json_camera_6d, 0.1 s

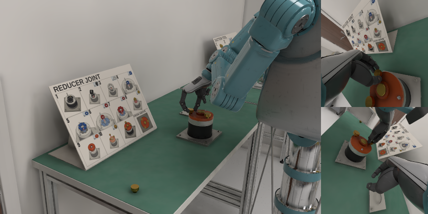R 215 -32 1460, -3 93 35, -88 15 -45, 10, tips 16 29 124, 15 65 126, 7 43 74. L 123 6 1308, -2 93 36, 97 -7 25, 18, tips 14 -30 124, 24 -64 125, 6 -63 125. Base. Camera 589, 3 -93 -36
{"right": {"position": [0.215, -0.032, 1.460], "rotation": [0.470, 0.324, -0.821, -0.882, 0.146, -0.448], "gripper": 0.010, "thumb": [0.016, 0.029, 0.124], "index": [0.015, 0.065, 0.126], "middle": [0.007, 0.043, 0.074]}, "left": {"position": [0.123, 0.006, 1.308], "rotation": [-0.260, -0.351, 0.900, 0.965, -0.073, 0.250], "gripper": 0.018, "thumb": [0.014, -0.030, 0.124], "index": [0.024, -0.064, 0.125], "middle": [0.006, -0.063, 0.125]}, "base": [0.000, 0.000, 0.000]}

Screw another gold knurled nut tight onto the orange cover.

{"right": {"position": [0.215, -0.032, 1.460], "rotation": [0.470, 0.324, -0.821, -0.882, 0.146, -0.448], "gripper": 0.011, "thumb": [0.016, 0.028, 0.124], "index": [0.015, 0.065, 0.125], "middle": [0.007, 0.043, 0.074]}, "left": {"position": [0.123, 0.006, 1.308], "rotation": [-0.197, -0.352, 0.915, 0.980, -0.041, 0.195], "gripper": 0.002, "thumb": [0.017, -0.044, 0.120], "index": [0.022, -0.058, 0.123], "middle": [0.006, -0.057, 0.122]}, "base": [0.000, 0.000, 0.000]}
